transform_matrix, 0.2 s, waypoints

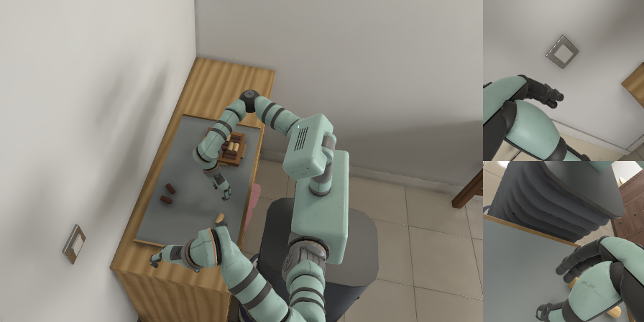R 386 -115 75, 9 -7 -99, -81 58 -12, 39, tips 13 13 105, 18 65 105, 3 65 105. L 404 354 455, 0 0 -100, -100 0 0, 81, tips 13 10 103, 18 -89 104, 3 -90 105. Base. Camera 242 696 1367, 6 -60 -80, -98 -18 7
right matrix: -0.584 -0.807 0.094 0.386 -0.812 0.579 -0.075 -0.115 0.006 -0.120 -0.993 0.075; gripper: 0.039; thumb: 0.013 0.013 0.105; index: 0.018 0.065 0.105; middle: 0.003 0.065 0.105
left matrix: -0.001 -1.000 0.000 0.404 -1.000 0.001 0.004 0.354 -0.004 0.000 -1.000 0.455; gripper: 0.081; thumb: 0.013 0.010 0.103; index: 0.018 -0.089 0.104; middle: 0.003 -0.090 0.105
base: 0.000 0.000 0.000

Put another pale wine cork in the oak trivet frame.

right matrix: -0.272 -0.962 0.004 0.370 -0.962 0.272 -0.002 -0.029 0.000 -0.004 -1.000 0.055; thumb: 0.012 0.012 0.105; index: 0.018 0.066 0.106; middle: 0.003 0.066 0.105
left matrix: -0.001 -1.000 0.001 0.404 -1.000 0.001 0.000 0.355 0.000 -0.001 -1.000 0.454
